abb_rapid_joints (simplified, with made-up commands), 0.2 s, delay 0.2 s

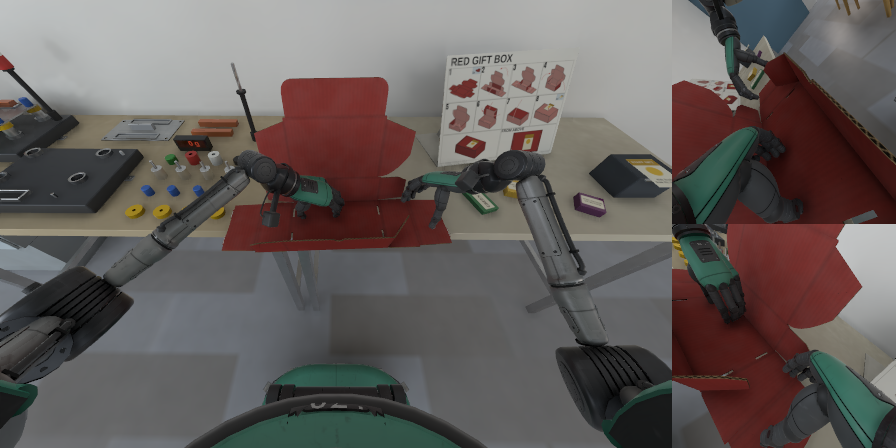R joints 24 30 -6 104 54 -82 -9, 509 -210 845, -12 20 -97, 87 49 0, 85, tips 15 -3 125, 21 96 125, 4 97 125, -13 97 121, -28 98 106. L joints 47 32 -47 97 65 -65 -45, 517 44 817, 22 1 -98, -12 99 -2, 69, tips 13 -5 124, 19 -89 125, 4 -89 125, -13 -90 122, -28 -91 109. Torso joints 233. Base. Head 0 45. Camera 137 0 1276, 61 0 -80, 0 -100 0
T_ROB_R: MoveAbsJ [23.6,30.4,-5.5,104.4,54.5,-81.7,-8.5], v10, fine, tool0;
T_ROB_R: g_MoveTo 85.0;
T_ROB_R: Set_thumb [15.3,-3.4,124.7];
T_ROB_R: Set_index [20.8,96.3,125.0];
T_ROB_R: Set_middle [4.3,96.9,125.3];
T_ROB_R: Set_ring [-12.7,97.4,121.4];
T_ROB_R: Set_little [-28.2,97.8,105.7];
T_ROB_L: MoveAbsJ [46.7,32.0,-47.1,96.7,65.2,-65.1,-45.2], v10, fine, tool0;
T_ROB_L: g_MoveTo 69.0;
T_ROB_L: Set_thumb [13.1,-4.7,123.7];
T_ROB_L: Set_index [18.6,-88.9,124.9];
T_ROB_L: Set_middle [3.9,-88.6,125.0];
T_ROB_L: Set_ring [-12.6,-90.2,121.5];
T_ROB_L: Set_little [-28.0,-91.2,108.6];
Set_torso [233.0];
Set_base [0.0,0.0,0.0];
Set_head [0.1,45.0];

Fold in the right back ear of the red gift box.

T_ROB_R: MoveAbsJ [37.6,28.4,-6.4,79.7,62.6,-82.2,-20.7], v500, fine, tool0;
T_ROB_R: g_MoveTo 85.3;
T_ROB_R: Set_thumb [15.4,-3.4,124.8];
T_ROB_R: Set_middle [4.2,96.5,125.4];
T_ROB_R: Set_ring [-12.7,98.1,121.4];
T_ROB_R: Set_little [-27.8,98.5,105.3];
T_ROB_L: MoveAbsJ [46.2,31.8,-47.5,95.4,65.5,-64.7,-46.3], v40, fine, tool0;
T_ROB_L: g_MoveTo 68.7;
T_ROB_L: Set_thumb [15.1,-5.4,124.3];
T_ROB_L: Set_index [20.6,-88.5,125.5];
T_ROB_L: Set_middle [3.9,-88.2,125.1];
T_ROB_L: Set_ring [-12.7,-90.1,121.5];
T_ROB_L: Set_little [-28.0,-91.2,108.8];
